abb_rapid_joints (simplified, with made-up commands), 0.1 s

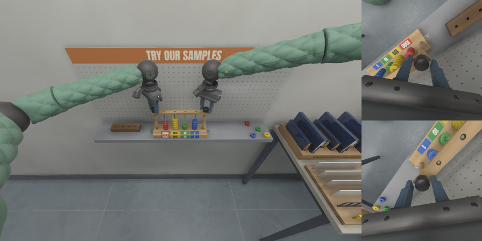R joints 109 37 -121 109 -82 67 -76, 735 -137 180, 0 0 -100, 61 79 0, 38. L joints 73 41 -76 109 79 -97 16, 737 133 179, 0 0 -100, 76 65 0, 38. Torso joints 758. Base. Head 0 44. Camera 148 -1 670, 71 -1 -70, -1 -100 0
T_ROB_R: MoveAbsJ [108.8,37.4,-121.0,109.2,-81.9,67.0,-76.3], v10, fine, tool0;
T_ROB_R: g_MoveTo 38.3;
T_ROB_L: MoveAbsJ [73.2,41.0,-75.7,108.8,78.5,-96.7,16.3], v10, fine, tool0;
T_ROB_L: g_MoveTo 38.3;
Set_torso [757.6];
Set_base [0.0,0.0,0.0];
Set_head [-0.5,43.8];

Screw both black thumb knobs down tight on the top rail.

T_ROB_R: MoveAbsJ [107.8,37.9,-119.7,109.2,-82.6,68.0,-105.1], v60, fine, tool0;
T_ROB_L: MoveAbsJ [71.6,40.7,-73.6,108.8,77.7,-98.1,44.9], v100, fine, tool0;
Set_base [0.0,0.1,0.0];
Set_head [-0.4,43.7];
